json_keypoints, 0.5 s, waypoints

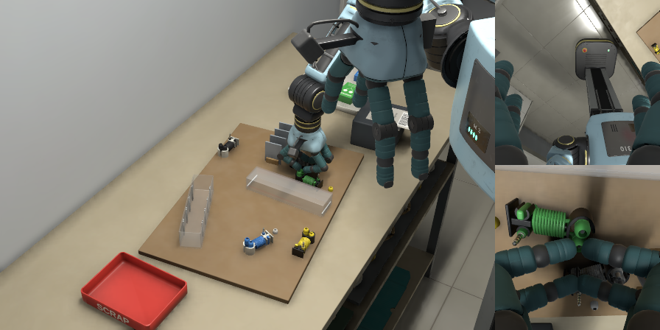R 227 -469 25, -4 -4 -100, 71 -71 0, 3, tips 18 -8 107, 19 11 106, -19 6 107, -19 -6 107. L 462 198 634, 0 0 -100, 0 -100 0, 112, tips 19 66 131, 19 -66 131, -19 -66 131, -19 66 131. Base. Camera 766 705 1040, -25 -75 -61, -95 32 0
{"right": {"points": [231.7, -464.4, 145.0, 219.0, -461.4, 25.2, 235.0, -477.3, 25.2], "thumb": [18.3, -8.1, 106.8], "index": [18.6, 10.7, 106.3], "middle": [-18.6, 5.8, 107.3], "ring": [-18.6, -5.7, 107.3]}, "left": {"points": [461.9, 198.3, 753.8, 462.0, 132.4, 633.8, 462.0, 264.1, 633.8], "thumb": [18.6, 66.1, 131.1], "index": [18.6, -66.1, 131.0], "middle": [-18.6, -66.1, 131.0], "ring": [-18.6, 66.1, 131.0]}, "base": [0.0, 0.0, 0.000]}

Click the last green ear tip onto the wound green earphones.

{"right": {"points": [232.2, -465.1, 170.5, 211.9, -456.1, 50.8, 241.2, -485.1, 50.8], "thumb": [18.2, -17.1, 108.9], "index": [18.6, 20.1, 108.4], "middle": [-18.6, 16.4, 108.6], "ring": [-18.6, -16.3, 108.6]}, "left": {"points": [462.8, 196.0, 754.1, 462.8, 130.3, 634.1, 462.8, 262.0, 634.1]}, "base": [0.2, -0.1, 0.000]}
